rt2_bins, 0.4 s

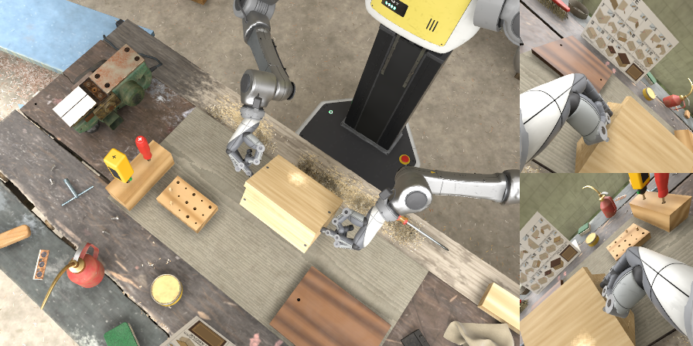R 612 -108 937, 35 83 -44, 76 -52 -39, 0, tips 23 48 87, 20 58 136, 7 47 80, -11 43 71. L 621 131 937, 33 -84 -44, -77 -51 39, 0, tips 22 -48 87, 19 -53 135, 6 -47 81, -11 -43 72. Base. Camera 999 182 2055, -33 -23 -92, -61 79 2

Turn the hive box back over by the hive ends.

0 140 129 138 128 128 128 255 128 128 128 128 125 127 128 128 128 128 128 128 137 129 138 128 128 128 255 128 128 128 128 129 128 128 128 128 128 128 128 128 128 128
